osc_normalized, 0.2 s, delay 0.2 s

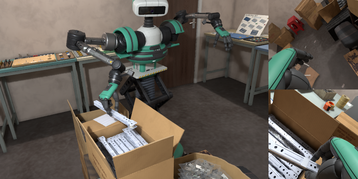R 394 -524 974, 21 3 -98, 15 -99 0, 10, tips 16 29 124, 15 63 125, 7 45 63, -10 43 56, -22 42 51. L 321 398 1109, -1 0 -100, -98 17 1, 96, tips 15 12 123, 21 -106 124, 4 -106 125, -13 -107 122, -28 -104 102. Base. Camera 1204 -957 1483, -75 52 -40, 59 81 -5

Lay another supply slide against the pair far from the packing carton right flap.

[0.244, -0.041, -0.017, -0.002, -0.001, -0.095, 1.00, 0.000, 0.000, 0.000, 0.000, 0.000, 0.000, 0.000, 0.000, 0.000, 0.000, 0.000, 0.000, 0.000, 0.000, 0.000, 0.000, 0.000, 0.000, 0.000, 0.000, 0.000, -1.00, 0.000, 0.000, 0.000, 0.000, 0.000, 0.000, 0.000, 0.000, 0.000, 0.000, 0.000, 0.000, 0.000, 0.000, 0.000, 0.000, 0.000, 0.000]
